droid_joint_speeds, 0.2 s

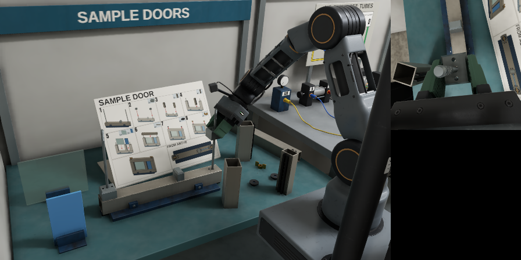R joints -3 22 113 55 57 -122, 474 150 962, 1 68 -73, 100 -1 0, 37. Torso joints 473. Base. Camera -373 703 1453, 78 -44 -44, -48 -88 3

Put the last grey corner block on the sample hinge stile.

[0.00, 0.50, 0.07, 0.35, -0.31, -0.59, 0.78, 0.000, 0.000, 0.000, 0.00]
